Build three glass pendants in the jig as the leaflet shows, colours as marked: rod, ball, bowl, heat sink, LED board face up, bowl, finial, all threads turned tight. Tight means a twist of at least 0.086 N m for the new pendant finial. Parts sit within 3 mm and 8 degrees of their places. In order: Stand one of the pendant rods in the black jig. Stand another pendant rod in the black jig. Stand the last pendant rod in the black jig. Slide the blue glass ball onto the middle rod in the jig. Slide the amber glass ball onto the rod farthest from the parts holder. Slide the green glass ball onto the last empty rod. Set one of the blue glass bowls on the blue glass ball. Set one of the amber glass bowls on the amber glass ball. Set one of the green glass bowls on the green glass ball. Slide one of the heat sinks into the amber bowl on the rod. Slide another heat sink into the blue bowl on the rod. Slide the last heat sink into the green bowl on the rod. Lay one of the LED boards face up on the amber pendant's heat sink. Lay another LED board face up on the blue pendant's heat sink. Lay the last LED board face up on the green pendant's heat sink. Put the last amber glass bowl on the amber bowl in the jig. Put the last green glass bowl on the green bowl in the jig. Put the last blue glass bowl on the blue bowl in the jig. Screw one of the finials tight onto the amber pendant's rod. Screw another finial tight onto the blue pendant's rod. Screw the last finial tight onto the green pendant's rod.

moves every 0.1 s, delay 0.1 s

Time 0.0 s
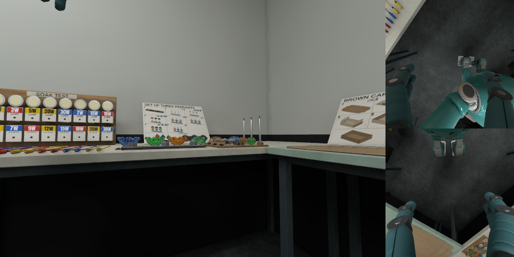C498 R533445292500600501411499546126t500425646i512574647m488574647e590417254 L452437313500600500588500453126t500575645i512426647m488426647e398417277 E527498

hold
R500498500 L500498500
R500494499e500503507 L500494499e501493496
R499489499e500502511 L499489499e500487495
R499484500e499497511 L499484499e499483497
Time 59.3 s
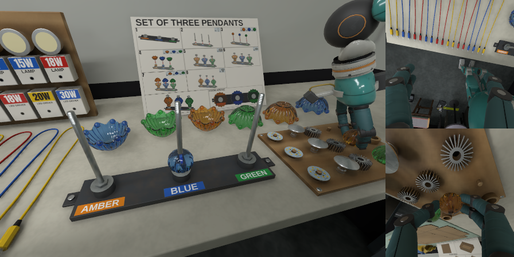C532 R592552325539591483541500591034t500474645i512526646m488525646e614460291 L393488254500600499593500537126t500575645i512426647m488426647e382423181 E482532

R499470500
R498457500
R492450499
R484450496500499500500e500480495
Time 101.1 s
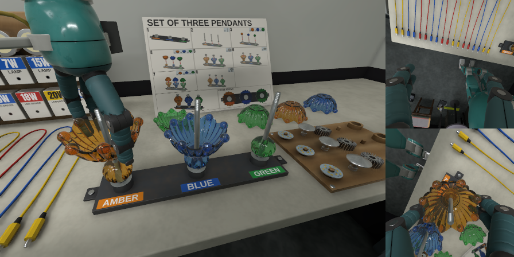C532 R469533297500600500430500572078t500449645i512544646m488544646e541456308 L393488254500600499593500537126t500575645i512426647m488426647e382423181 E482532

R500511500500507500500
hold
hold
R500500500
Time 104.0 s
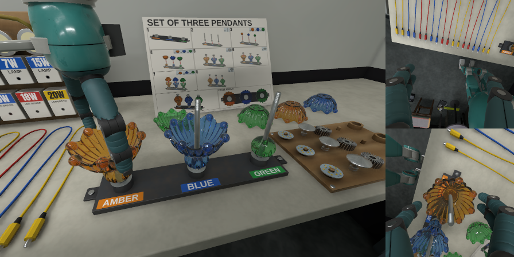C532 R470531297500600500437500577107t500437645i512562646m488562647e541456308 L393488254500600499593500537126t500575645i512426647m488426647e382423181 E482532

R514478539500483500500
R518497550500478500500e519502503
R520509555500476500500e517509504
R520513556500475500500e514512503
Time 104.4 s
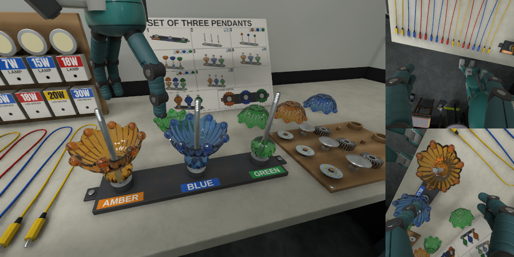C532 R476524315500600500419500558107t500437645i512562646m488562647e549453309 L393488254500600499593500537126t500575645i512426647m488426647e382423181 E482532

R521517554500475499500
R519517552501476500500
R516525541500480500500
R511531529501486500500
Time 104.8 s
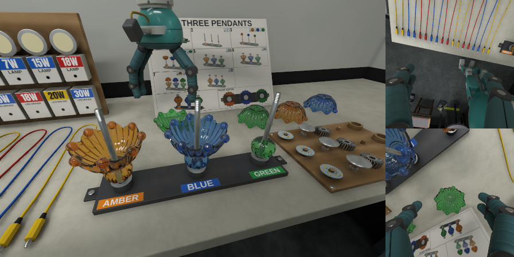C532 R485531338500600499404500527107t500437645i512562646m488562647e553460310 L393488254500600499593500537126t500575645i512426647m488426647e382423181 E482532

R505529515501492500500
R501522505
R500512501
hold
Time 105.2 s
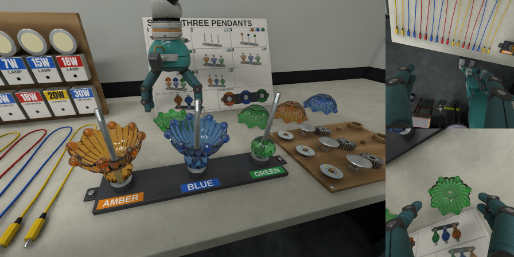C532 R487542344500600500401500517107t500437645i512562646m488562647e552468310 L393488254500600499593500537126t500575645i512426647m488426647e382423181 E482532

hold
hold
R500506499
R500513499
R500518499e497507500
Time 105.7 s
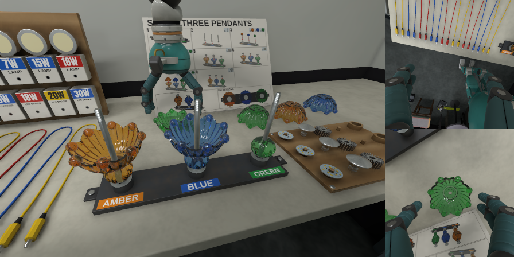C532 R487544344500600500401500517107t500437645i512562646m488562647e552469310 L393488254500600499593500537126t500575645i512426647m488426647e382423181 E482532

R500518500e497506499
R500516500
R500513500
R500509500
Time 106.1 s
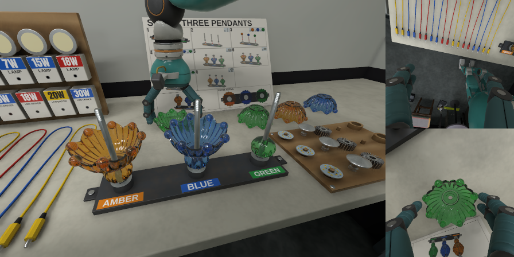C532 R487551343500600500401500517107t500437645i512562646m488562647e550472310 L393488254500600499593500537126t500575645i512426647m488426647e382423181 E482532

hold
hold
hold
R500499499t500508500i500491500m500492500
Rt500512500i500488500m500488500
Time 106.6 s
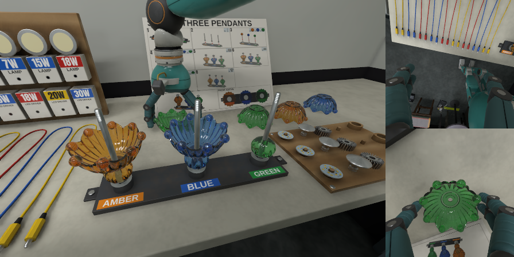C532 R487553344500600500401500517107t500437645i512562646m488562647e550473310 L393488254500600499593500537126t500575645i512426647m488426647e382423181 E482532

Rt500511500i500488500m500488500
Rt500507500i500488500m500488500
Rt500504500i500488500m500488500
Rt500504500i500499500m500490500
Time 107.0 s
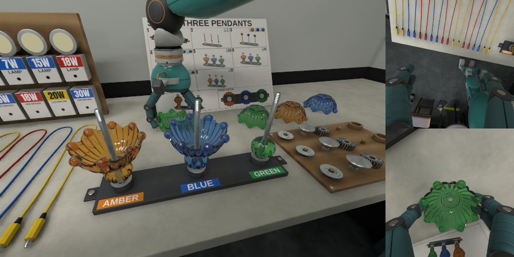C532 R487553343500600500401500517082t500449645i512549646m488549647e550473310 L393488254500600499593500537126t500575645i512426647m488426647e382423181 E482532

Rt500499501i500499500m500499500
Rt500506501i500496500m500497500
Rt500511501i500490500m500493500
R500500500i500491500
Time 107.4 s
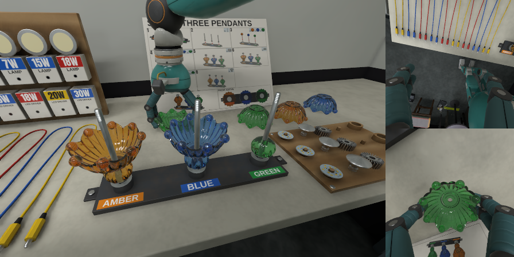C532 R487553343500600500401500517082t500447646i512546646m488546647e550473310 L393488254500600499593500537126t500575645i512426647m488426647e382423181 E482532

Rt500515499i500487499m500487499
R500498500t500515499
R500490500
R501479500t500513500i500487500
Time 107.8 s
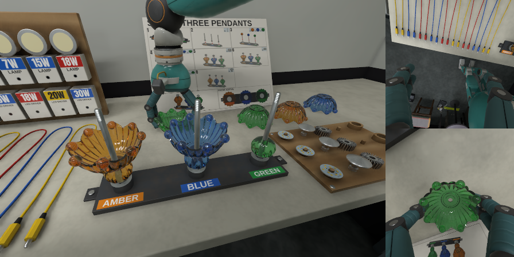C532 R487552343500600500401500517078t500449645i512545646m488545646e550473310 L393488254500600499593500537126t500575645i512426647m488426647e382423181 E482532

R504465497
R509456494
R517454489e527469501
R526458483e534470499
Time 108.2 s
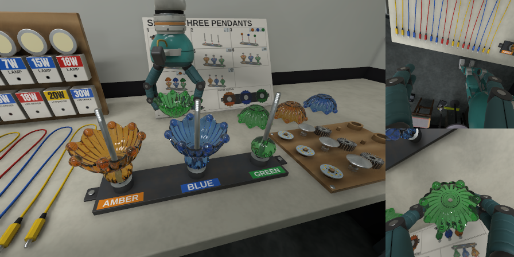C532 R490537341500600500401500517078t500449645i512545646m488545646e555465311 L393488254500600499593500537126t500575645i512426647m488426647e382423181 E482532

R533465478e541475497
R537473474e544479494
R540479472e546483491
R541479472e546483487
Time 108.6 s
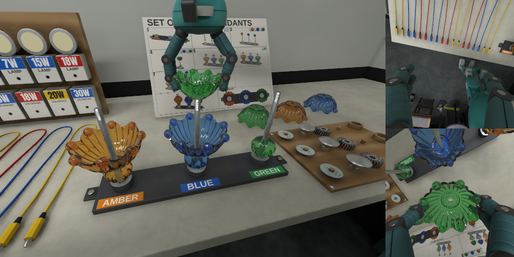C532 R504523331500600501401500517078t500449645i512545646m488545646e572454309 L393488254500600499593500537126t500575645i512426647m488426647e382423181 E482532

R542481472e546484483
R541481472
R541482472
R538484474
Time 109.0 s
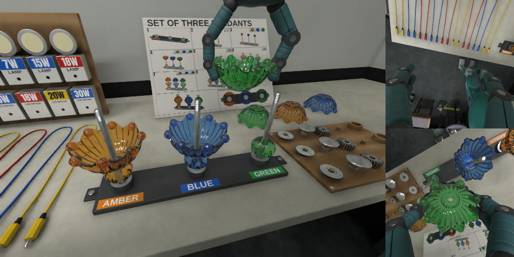C532 R522515319500600501401500517078t500449645i512545646m488545646e592447302 L393488254500600499593500537126t500575645i512426647m488426647e382423180 E482532

R527491481
R517499489
R508502495
hold
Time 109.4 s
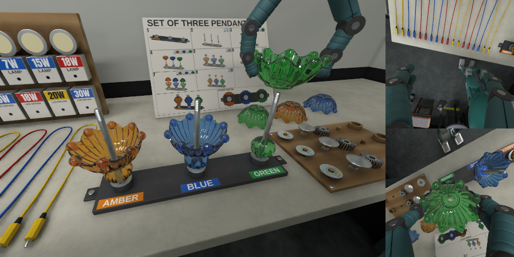C532 R533512312500600501401500517078t500449645i512545646m488545646e604445295 L393488254500600499593500537126t500575645i512426647m488426647e382423181 E482532

R499500500499500500500
hold
hold
R500502499500498500500
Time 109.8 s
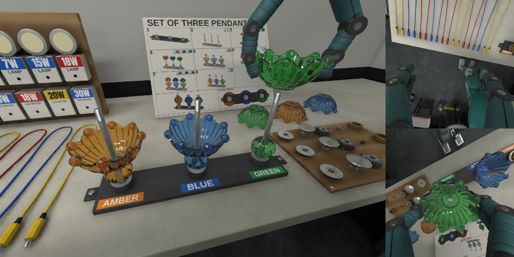C532 R533512312500600500401500517078t500449645i512545646m488545646e605445294 L393488254500600499593500537126t500575645i512426647m488426647e382423181 E482532

R500505498500496500500
R500505499
R500504500
R500504500
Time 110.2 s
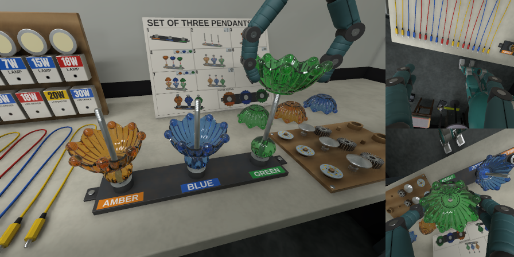C532 R533514311500600500401500513078t500449645i512545646m488545646e605445295 L393488254500600499593500537126t500575645i512426647m488426647e382423181 E482532

R500506500500501500500
R500509500500506500500
R500513499500513500500
R500519499500521500500
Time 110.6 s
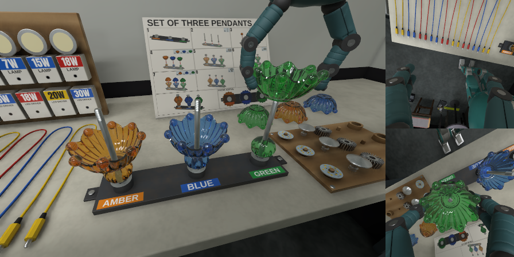C532 R533517311500600500402500520078t500449645i512545646m488545646e605447295 L393488254500600499593500537126t500575645i512426647m488426647e382423181 E482532

R499524500500528500500
R499526500501531500500e497507504
R500527500501531500500
R499524500500529500500
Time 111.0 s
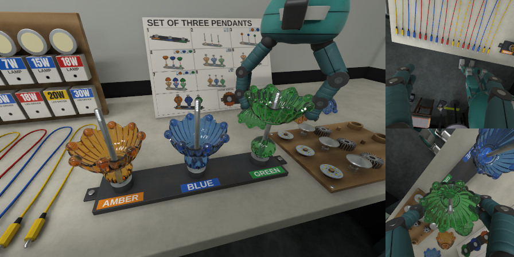C532 R532527311500600500418500557078t500449645i512545646m488545646e604450297 L393488254500600499593500537126t500575645i512426647m488426647e382423181 E482532

R500521500500525500500
R500516500500516500500
R500511500
R500505500500501500500
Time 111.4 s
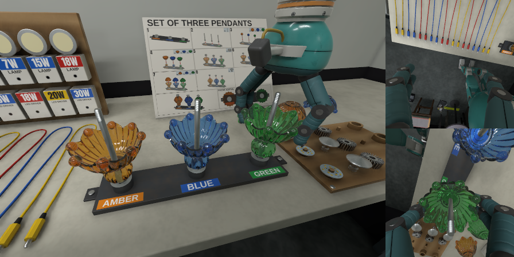C532 R532536311500600500439500579078t500449645i512545646m488545646e602454298 L393488254500600499593500537126t500575645i512426647m488426647e382423181 E482532

hold
R500500500
hold
Rt500510500i500491500m500491500
Rt500503500i500497500m500497500
Rt500499500i500501500m500501500
Rt500498500i500502500m500502500
Rt500497500i500503500m500503500
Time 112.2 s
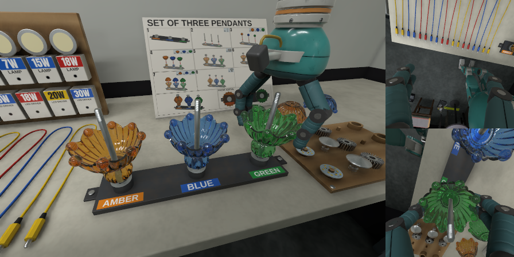C532 R532537311500600500439500579082t500447645i512546646m488546647e602455299 L393488254500600499593500537126t500575645i512426647m488426647e382423181 E482532

Rt500497500i500504500m500504500
Rt500489500i500514500m500514500
Ri500514500m500514500
Rt500494500
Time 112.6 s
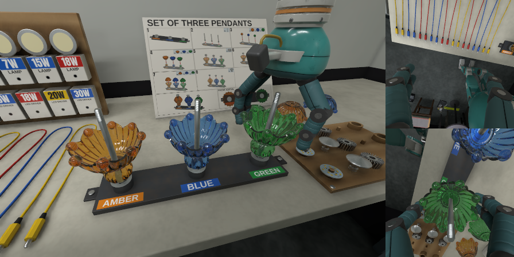C532 R532537311500600500439500579098t500440645i512555647m488555647e602455299 L393488254500600499593500537126t500575645i512426647m488426647e382423181 E482532

hold
hold
hold
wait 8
R501489500500501500500t500511500i500491500m500492500
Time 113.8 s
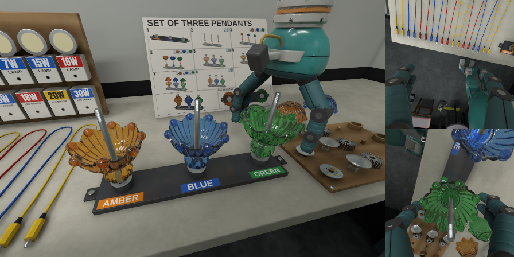C532 R532537311500600500439500579108t500437645i512562647m488562647e602455299 L393488254500600499593500537126t500575645i512426647m488426647e382423181 E482532

R504479501500503500500t500515500i500488500m500488500
R516474504500512500500t500512500i500488500m500488500
R531477507500522500500i500488500m500488500
R542492510500530500500t500502500i500488500m500488500
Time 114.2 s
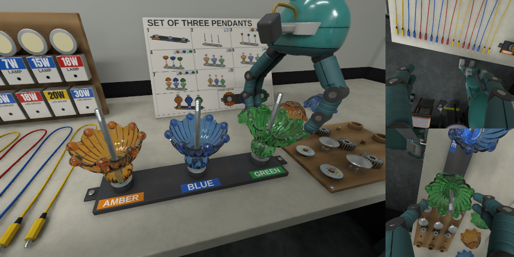C532 R537528312500600500449500586083t500450645i512550647m488550647e606452296 L393488254500600499593500537126t500575645i512426647m488426647e382423181 E482532

R548509512500535500500t500503500i500488500m500488500e529495473
R551519512500536500500t500506500i500488500m500488500
R551520513500537499500t500509500i500490500m500490500
R551521512500536499500t500509500i500495500m500495500
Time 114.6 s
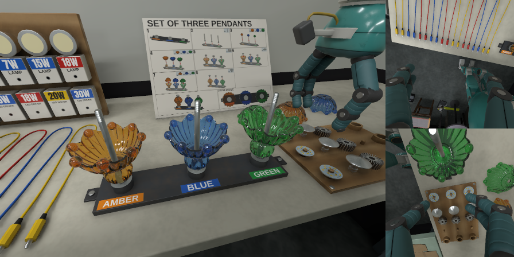C532 R558532317500600500498500600065t500454646i512536647m488536647e618449284 L393488254500600499593500537126t500575645i512426647m488426647e382423180 E482532

R550520512500536500500t500510500i500496500m500496500
R548519511500535500500t500501500
R544518510500531499500t500505499i500494499m500493499
R532516508500523499500t500502500i500499500m500499500
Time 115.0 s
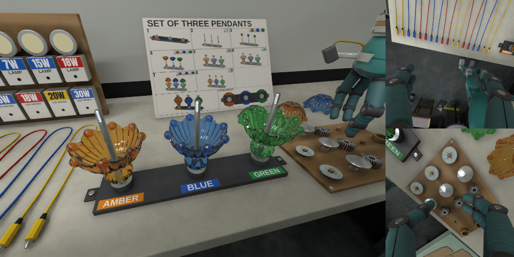C532 R579541322500600500549500587052t500462646i512531647m488531647e626450275 L393488254500600499593500537126t500575645i512426647m488426647e382423181 E482532

R518514505501513500500t500507499i500497499m500497499
R508508502501505500500t500503500i500502500m500502500
Rt500502500
R500500500500500500500
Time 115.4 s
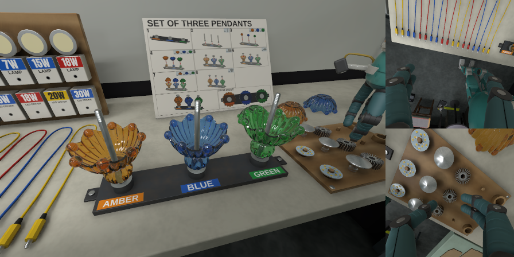C532 R587545324500600500564500577044t500468645i512529646m488529646e627451273 L393488254500600499593500537126t500575645i512426647m488426647e382423181 E482532

R499500500
R499502500
R499509499
R499517499
R499521499
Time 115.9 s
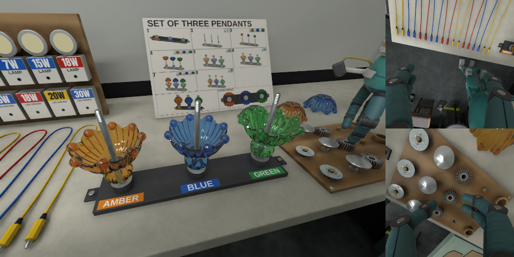C532 R586548324500600500564500577046t500468645i512531646m488530646e627451273 L393488254500600499593500537126t500575645i512426647m488426647e382423181 E482532

R500519500
R501511500
hold
hold
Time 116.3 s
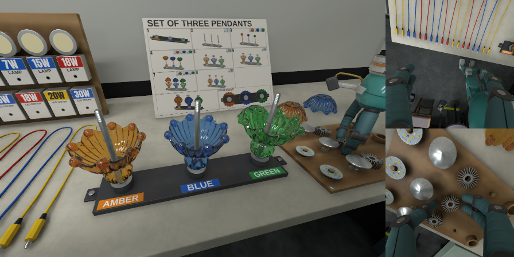C532 R586554324500600500564500577046t500468645i512531646m488530646e626454276 L393488254500600499593500537126t500575645i512426647m488426647e382423181 E482532

Rt500504500i500497500m500496500
Rt500511500i500489500m500489500
Rt500511500m500489500
Rt500511500i500489500m500489500
Rt500501500i500499500m500499500
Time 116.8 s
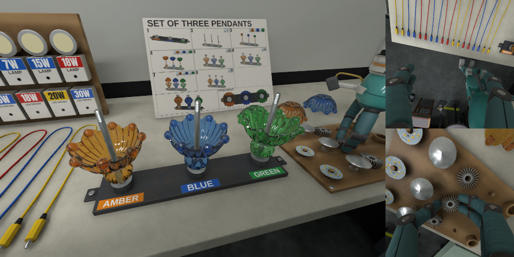C532 R586554324500600500564500577028t500477645i512522646m488522646e626454276 L393488254500600499593500537126t500575645i512426647m488426647e382423181 E482532

Rt500504498i500499499m500498499
Rt500507497i500496498m500496498
Rt500508497m500495498
Rt500508498i500494499m500493498
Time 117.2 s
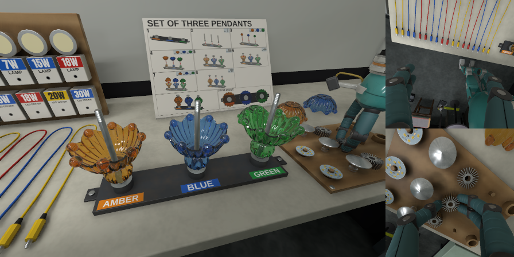C532 R586554324500600500564500577027t500478645i512522646m488521646e626454276 L393488254500600499593500537126t500575645i512426647m488426647e382423181 E482532

hold
hold
Ri500494498
hold
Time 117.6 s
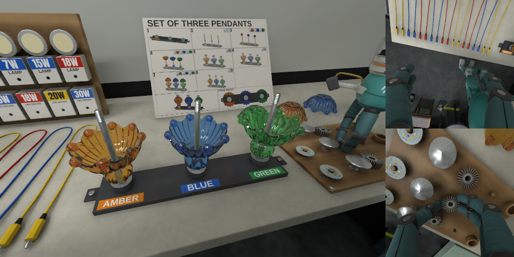C532 R586554324500600500564500577026t500478645i512522646m488521646e626454276 L393488254500600499593500537126t500575645i512426647m488426647e382423181 E482532

hold
R500498500
R500490500
R500478500
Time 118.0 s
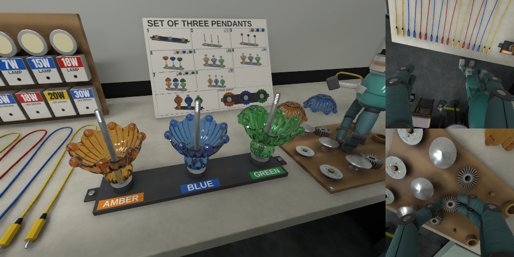C532 R586554324500600500564500577026t500478645i512521646m488521646e626454276 L393488254500600499593500537126t500575645i512426647m488426647e382423181 E482532

R499464500
R499453500
R493448499
R486450497
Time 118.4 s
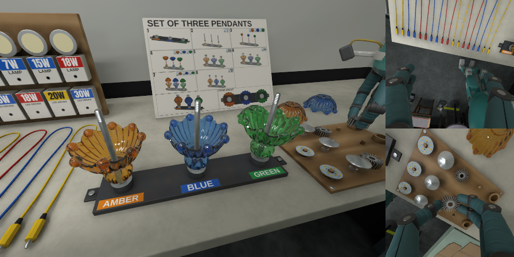C532 R586537324500600501564500577026t500478645i512521646m488521646e628449271 L393488254500600499593500537126t500575645i512426647m488426647e382423181 E482532

R473457494499499499500
R462467492499498499500e490493511
R453478490500498500500
R449487489500498500500
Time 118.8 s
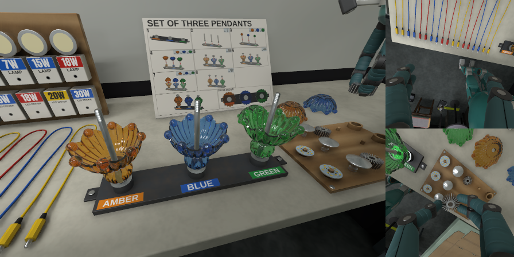C532 R573519321500600500562500578026t500478645i512521646m488521646e627445271 L393488254500600499593500537126t500575645i512426647m488426647e382423181 E482532

R448494488500498500500
R446496487500497500500
R446496487
R447496488499498501500
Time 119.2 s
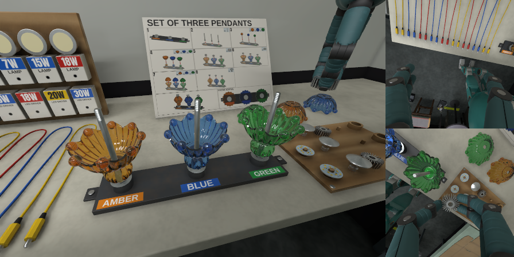C532 R550516315501600501559499580026t500478645i512521646m488521646e618445283 L393488254500600499593500537126t500575645i512426647m488426647e382423181 E482532

R447496488499498501500e462498530
R447496488500498500500
R447495488500497500500
R447496488
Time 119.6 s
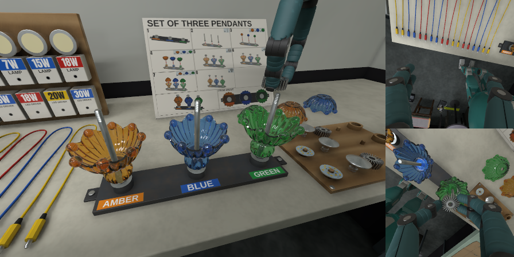C532 R527515310501600500557499582026t500478645i512521646m488521646e602445296 L393488254500600499593500537126t500575645i512426647m488426647e382423181 E482532

R447496488500498501500
R447496487500498501500e449496516
R448496488500497500500e448496512
R447495488e446498509
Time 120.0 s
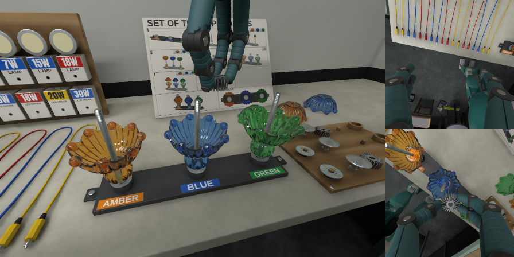C532 R504513305500600500554500584026t500478645i512521646m488521646e580445306 L393488254500600499593500537126t500575645i512426647m488426647e382423181 E482532

R446495488501498501500
R447497488500498501500
R448497488500497501500
R453500489
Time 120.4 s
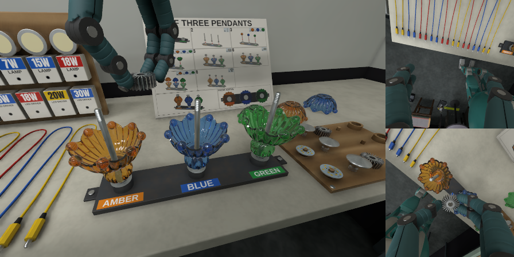C532 R480511300500600500551500586026t500478645i512521646m488521646e557445308 L393488254500600499593500537126t500575645i512426647m488426647e382423181 E482532

R468507492
R484514496501499500500
R496511500
R500504500
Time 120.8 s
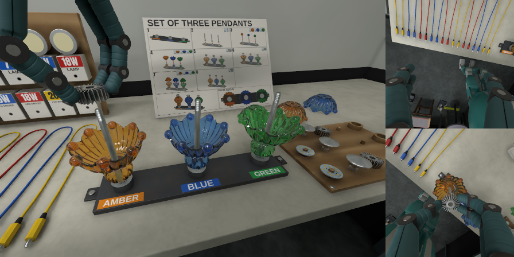C532 R469515297501600500549499587026t500478645i512521646m488521646e542447307 L393488254500600499593500537126t500575645i512426647m488426647e382423181 E482532

R501500500500500501500
R500500500
R500500500
R501502500
